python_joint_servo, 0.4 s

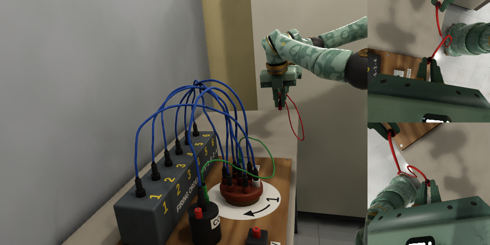R joints 79 8 -74 89 99 -109 41, 495 46 995, 18 19 -97, 92 -37 10, 10. L joints 72 40 -60 97 122 -116 -3, 499 176 1004, -2 -25 -97, -100 6 0, 10. Torso joints 351. Base. Camera 468 1179 1266, 35 -89 -29, -94 -33 -14
right.servo_j([1.373, 0.147, -1.287, 1.545, 1.734, -1.896, 0.711])
right.gripper.move(0.010)
left.servo_j([1.254, 0.698, -1.044, 1.685, 2.123, -2.027, -0.060])
left.gripper.move(0.010)
torso.move(0.351)
base.move(0.000, 0.000, 0.000)

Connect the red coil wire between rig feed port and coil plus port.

right.servo_j([1.328, 0.030, -1.254, 1.587, 1.559, -1.772, 0.833])
right.gripper.move(0.000)
left.servo_j([1.171, 0.823, -0.919, 1.781, 2.228, -1.918, -0.163])
left.gripper.move(0.000)
